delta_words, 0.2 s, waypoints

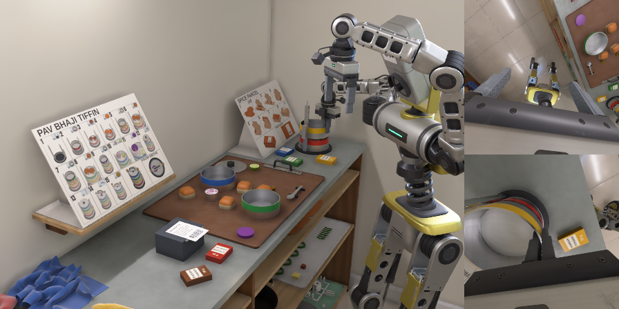R 434 821 2262, 0 100 0, 67 0 -74, 3. L 294 421 1386, 0 100 0, -30 0 96, 110. Base. Camera 928, 0 38 92, 100 0 0

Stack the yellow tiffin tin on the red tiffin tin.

R down 6 away 1 tipaway 0 close 3 L right 0 B500500500
